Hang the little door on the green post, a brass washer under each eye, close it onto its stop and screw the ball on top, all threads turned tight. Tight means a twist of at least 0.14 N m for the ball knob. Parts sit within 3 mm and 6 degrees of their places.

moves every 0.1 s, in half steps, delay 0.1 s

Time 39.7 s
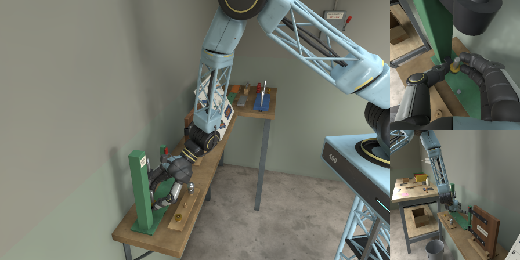C527 R464653425437568462445495583022t500477676i530518677m500522678r470614666e530495424

hold
hold
hold
Rt500502500m500497499
R503500500t500499500m500499500
Rm500501500
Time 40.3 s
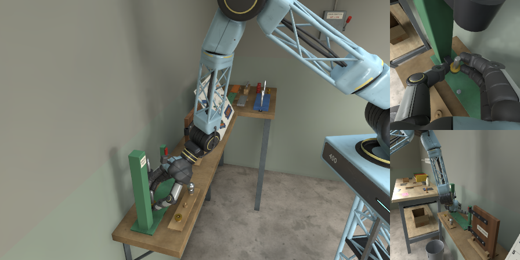C527 R464654425437568463445495583022t500477676i530518677m500522678r470614666e529495424

R504500502i500501500
R511496507t500499500i500502500m500502500
R520494512t500498500i500503500
R531492519498496501500t500495500i500507500m500505500r500502498
R539492519498492501500t500492500i500511501m500508500r500506495
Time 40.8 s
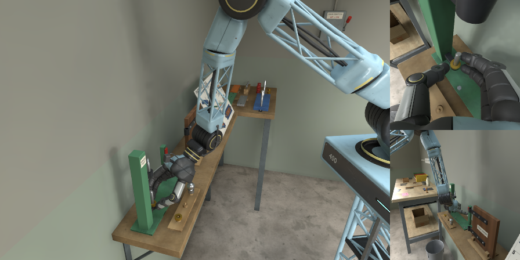C527 R467653426437568463445495583026t500475676i530520677m500524678r470614666e530495425

R551494515500480500500t500489500i500513501m500511500r500508493
R561498505502470499500t500488500i500513501m500511500r500508493
R559500490502464499500t500487500i500513500m500512500
R550500479500462500500m500507500r500504497
R539498468500462500500m500504500
